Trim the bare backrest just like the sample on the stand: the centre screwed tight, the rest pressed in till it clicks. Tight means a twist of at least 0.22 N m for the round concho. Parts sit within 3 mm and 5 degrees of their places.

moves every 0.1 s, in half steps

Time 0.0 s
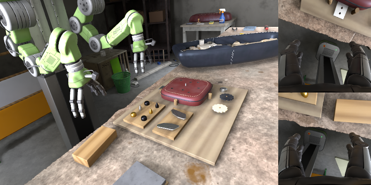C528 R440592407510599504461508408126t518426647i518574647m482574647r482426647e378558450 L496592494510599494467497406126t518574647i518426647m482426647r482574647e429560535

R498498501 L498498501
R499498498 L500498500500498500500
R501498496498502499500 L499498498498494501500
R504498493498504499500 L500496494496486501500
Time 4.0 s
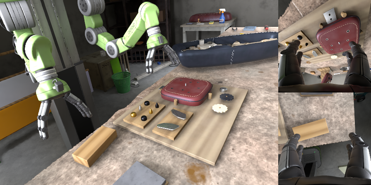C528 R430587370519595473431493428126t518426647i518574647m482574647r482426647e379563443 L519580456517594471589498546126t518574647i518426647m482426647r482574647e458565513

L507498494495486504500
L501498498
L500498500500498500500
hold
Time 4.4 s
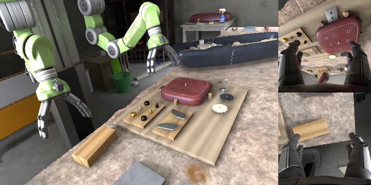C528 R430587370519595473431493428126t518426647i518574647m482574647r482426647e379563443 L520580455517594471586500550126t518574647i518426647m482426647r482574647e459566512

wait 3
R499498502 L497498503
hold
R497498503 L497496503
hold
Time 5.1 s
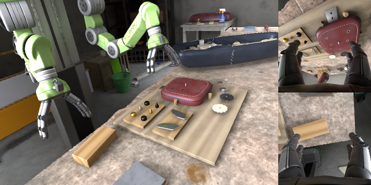C528 R430587370519595473431493428126t518426647i518574647m482574647r482426647e379563443 L519580455517594471586500550126t518574647i518426647m482426647r482574647e459566512

R499498502
hold
B501500500
B509501501
B521502502
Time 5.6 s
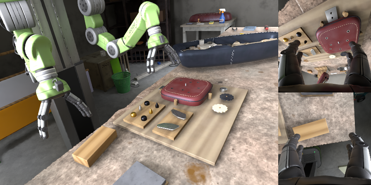C528 R430587370519594473431493428126t518426647i518574647m482574647r482426647e380563443 L520579455518594471586500550126t518574647i518426647m482426647r482574647e460566512

B533504502
B540505503
B541505503
B536503503
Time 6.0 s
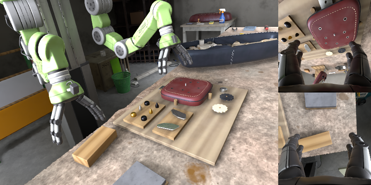C528 R446587361519595474432493427126t518426647i518574647m482574647r482426647e394563434 L535580447518594471586500551126t518574647i518426647m482426647r482574647e474566504

B526502502
B512501501
hold
hold
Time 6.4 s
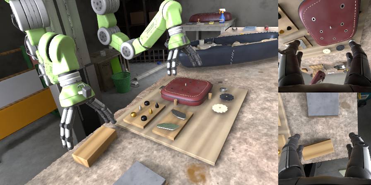C528 R453588357519595474432493427126t518426647i518574647m482574647r482426647e400563431 L542580444518594471586500552126t518574647i518426647m482426647r482574647e479566501

hold
hold
hold
hold
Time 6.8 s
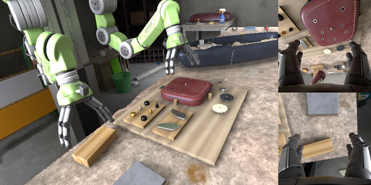C528 R452587358519595473432493427126t518426647i518574647m482574647r482426647e400563431 L540580444518594471586500551126t518574647i518426647m482426647r482574647e479566501

hold
hold
hold
L503500495t500498500i500502500m500502500r500498500
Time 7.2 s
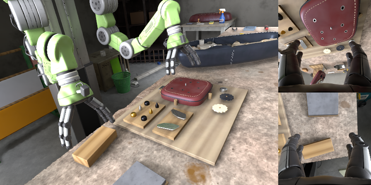C528 R452587358519594473432493427126t518426647i518574647m482574647r482426647e400563431 L540579445518594471586500552126t518574647i518426647m482426647r482574647e479566501

L512506484500498500500t500492500i500508500m500508500r500492500
L521510473t500488500i500512500m500512500r500488500
L528514465498498501500t500489500i500511500m500511500r500489500
L536516457498496499500t500492500i500511500m500511500r500489500
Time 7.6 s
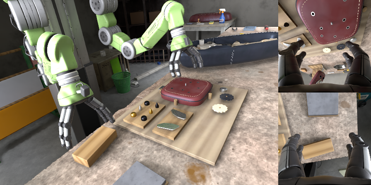C528 R452587358519595473432493427126t518426647i518574647m482574647r482426647e400563431 L544582439518594471585500553108t518562647i518438647m482438647r482562647e483565497

L540516449497494497500t500494500i500511500m500511500r500489500
L544520442497494497500t500495500i500511500m500511500r500489500
L549522436498494499500t500495500i500511500m500511500r500489500
L550522434498494499500t500493500i500511500m500511500r500489500
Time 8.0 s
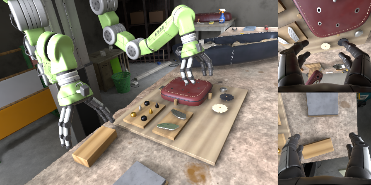C528 R452587358519594473432493427126t518426647i518574647m482574647r482426647e400563431 L554587426519594471583500556088t518555647i518451647m482451647r482549647e490563489

L550522434497494497500t500492500i500504500m500504500r500496500
L549522436497494497500t500491500i500505500m500505500r500495500
L547522439495492497500t500491500
L541528447t500499499i500507499m500507499r500493499
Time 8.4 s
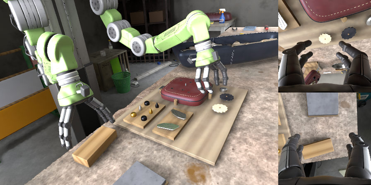C528 R452587358519594473432493427126t518426647i518574647m482574647r482426647e400563431 L565592412521593471580500560070t518544647i518458647m482458647r482542647e497557480

L532534458497496497500t500487498i500526495m500526495r500474495
L520538474497496497500t500498500i500501500m500501500r500499500
L511538487i500494501m500494501r500506501
L503532497i500487502m500487502r500513502
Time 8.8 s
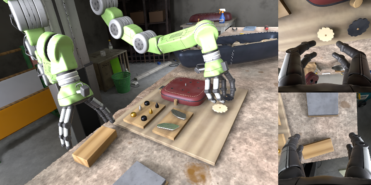C528 R452587358519595473432493427126t518426647i518574647m482574647r482426647e400563431 L570600405523593471579500562058t518539647i518466646m482466646r482534646e500553476

L501522502t500501500
L499510504
hold
hold
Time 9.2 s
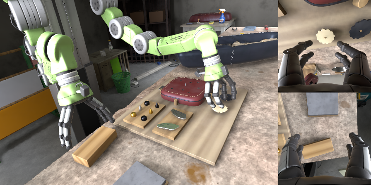C528 R452587358519595473432493427126t518426647i518574647m482574647r482426647e400563431 L570603405523593471579500562064t518540647i518460647m482460647r482540647e500554476

L501508502
L502518501
L502522501
L501522502
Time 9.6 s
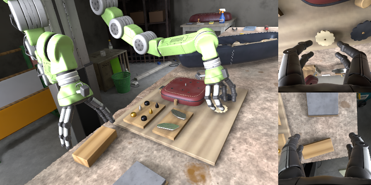C528 R452587358519595473432493427126t518426647i518574647m482574647r482426647e400563431 L571606405523593471579500562064t518540647i518460647m482460647r482540647e500554476

L499520502
L499518502
hold
L499502502
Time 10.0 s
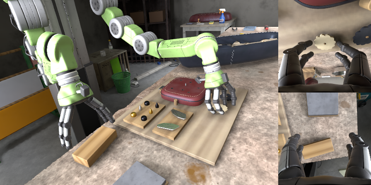C528 R452587358519595473432493427126t518426647i518574647m482574647r482426647e400563431 L571610405523593471579500562064t518540647i518460647m482460647r482540647e500555476

hold
Lt500497500i500503500m500503500r500497500
Lt500495500i500505500m500505500r500495500
Lt500495500i500505500m500505500r500495500
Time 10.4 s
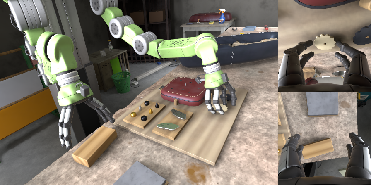C528 R452587358519595473432493427126t518426647i518574647m482574647r482426647e400563431 L571611405523593470579500562060t518538647i518462647m482462647r482538647e500555476

Lt500495500i500505500m500505500r500495500
Lt500495500i500505500m500505500r500495500
Lt500495500i500505500m500505500r500495500
Lt500501500i500500499m500505500r500495500
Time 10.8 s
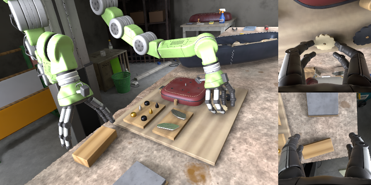C528 R452587358519595473432493427126t518426647i518574647m482574647r482426647e400563431 L571611405523593470579500562052t518534647i518465647m482467647r482533647e500555476

Lt500501500m500505500r500495500
Lm500505500r500495500
Lm500506500r500494500
Li500500501m500506500r500494500
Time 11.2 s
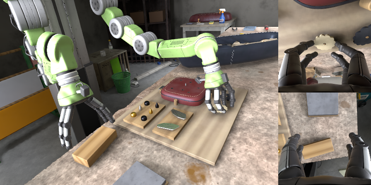C528 R452587358519595473432493427126t518426647i518574647m482574647r482426647e400563431 L571611405523593470579500562054t518535647i518465646m482474647r482526647e500555476

Lm500506500r500494500
Lm500506500r500494500
Lm500506500r500494500
Lm500506500r500494500
